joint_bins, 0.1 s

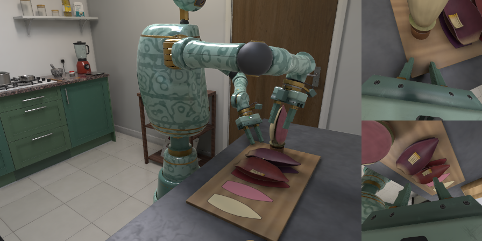R joints 94 47 -100 102 -127 123 -20, 403 -271 189, -29 -19 -94, 54 -84 0, 57. L joints 62 20 -105 107 35 -55 68, 365 -71 27, 34 -55 -76, -85 -53 0, 40. Torso joints 416. Base. Camera 177 -1156 512, -14 93 -34, 99 13 -4

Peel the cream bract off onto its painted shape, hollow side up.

132 129 127 134 127 127 120 132 128 128 128 128 128 128 128 92 128 128 128 128
